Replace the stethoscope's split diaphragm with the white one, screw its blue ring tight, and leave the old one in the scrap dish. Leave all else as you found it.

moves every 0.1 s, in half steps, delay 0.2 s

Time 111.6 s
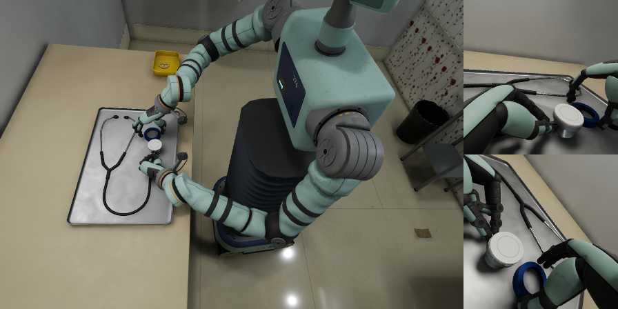C557 R457685385500600500403500477058t513505605i517575606m503577605e499653462 L462686362496555584600500505000t513465605i514453606m505462552e557676305

Rm500501500
Rt500498500
Rt500502500i500499500m500499500
Rt500506500i500494500m500495500
R503496499
Rt500506500i500494500m500495500
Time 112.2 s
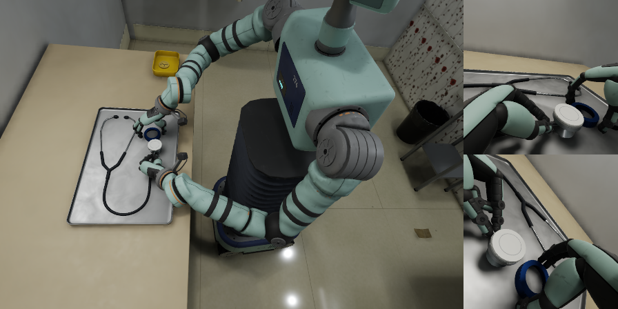C557 R457686385500600500403500477061t513503604i518576605m503576605e500654462 L462686362496555584600500505000t513465605i514453606m505462552e557676305

Rt500505500i500495500m500495500
Rt499500500i500499500m500495500
Rt500510500i500494500m500498500
Rt502528495i500483498m500493499
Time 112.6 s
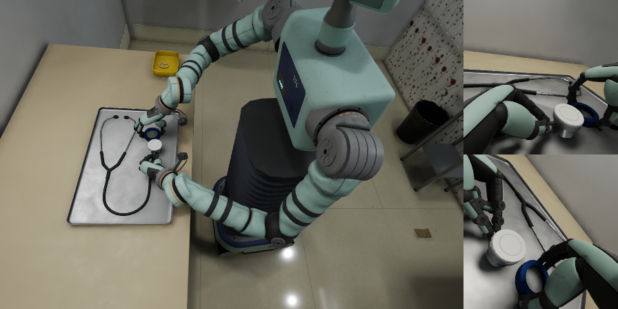C557 R457686385500600500403500477050t513508604i518571605m503571605e500654462 L462686362496555584600500505000t513465605i514453606m505462552e557676305

Rt504542486i499473494m500488497
R500490500t504542485i499472493m500486496
R502480501t504539486m501485496
R503468499t503534490i500476495m501486497
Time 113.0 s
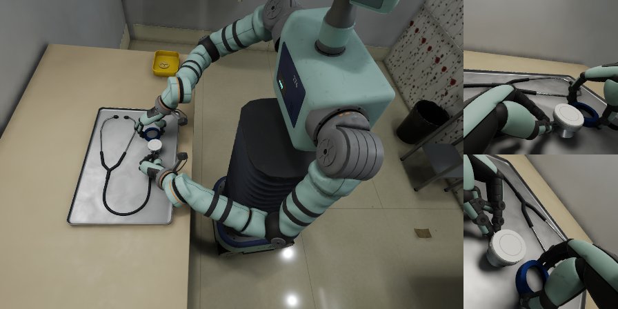C557 R457686385500600500403500477046t513511604i518569605m503569605e500654462 L462686362496555584600500505000t513465605i514453606m505462552e557676305

R503458499t502527494i500481497m501490498e483484496
R503456499t501520496i499485498m500492499
R502460501t501515498i499489499m500494499
R502472501t500511498i499491499m500496499
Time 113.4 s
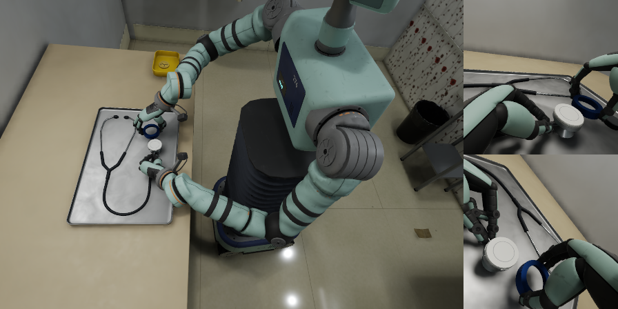C557 R457681385500600500403500477045t513512605i518569605m503569605e498652461 L462686362496555584600500505000t513465605i514453606m505462552e557676305

Rt500509499i500493499
Rt500509499
Rt501515498i500490499m501495499
R501496498t502523496i499485498m501493499
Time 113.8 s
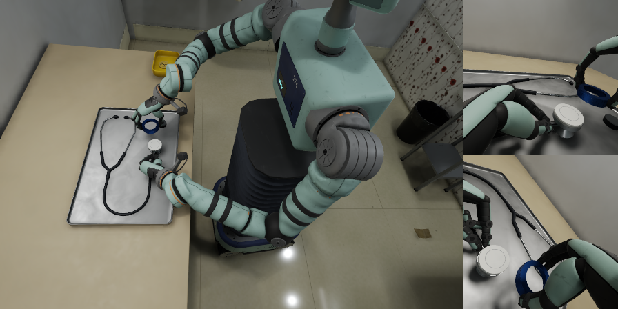C557 R457675385500600500403500477047t513510604i518569605m503569605e496650461 L462686362496555584600500505000t513465605i514453606m505462552e557676305

R503496495500484500500t502530493i499481497m500490498
R505498492500462500500
R507498485500438500500
R510498480500416500500t502527494i499483497m501491498
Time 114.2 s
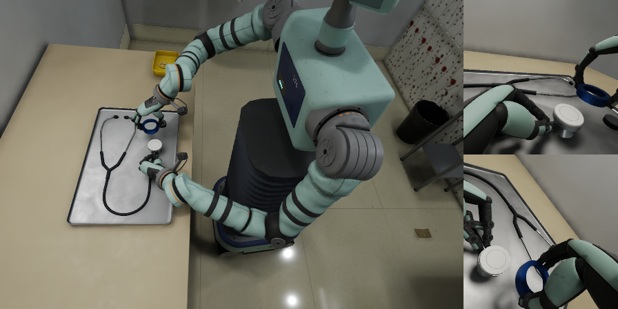C557 R457675384500600500404500472046t513510604i518568605m504569605e496649461 L462686361496555584600500505000t513465605i514453606m505462552e557676305

R510498478500404500500t502524496i499484498m501492499
R511496476500396500500t501520496i499486498m501493499
R509496475498392499500t501518497i500488499m500494499e478474490
R509496475498392499500t501515498i500490499m500495499e476482468
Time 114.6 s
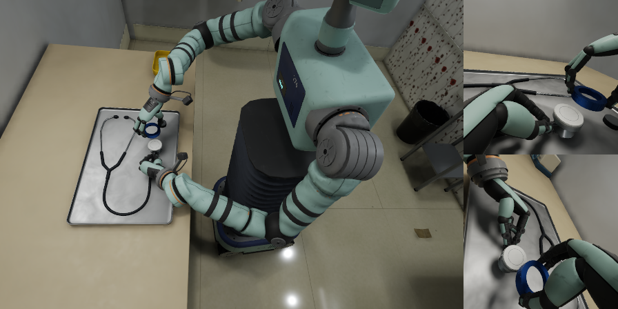C557 R459675380500600501435501424046t513510604i518569605m503569605e494643468 L462686362496555584600500505000t513465605i514453606m505462552e557676305

R510496473498392499500t501514498e470484447
R510496473498392499500e468484429
R510498478500392500500t501517498i499489499
R508500484500392500500t502521497i499486499m501493499
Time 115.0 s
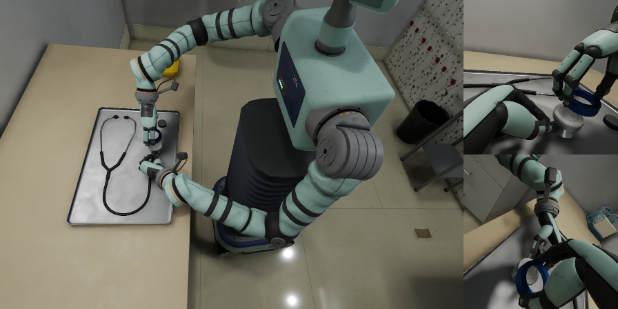C557 R461675375500600501511501401047t513510604i518569605m503569605e488638462 L462686362495555584600500505000t513465605i514453606m505462552e557676305

R507500490500394500500t502524496i499484498m501492499
R503500495500398500500t502525495i499483498m500491499
R503502499500410500500i499483497
R502500501500426500500
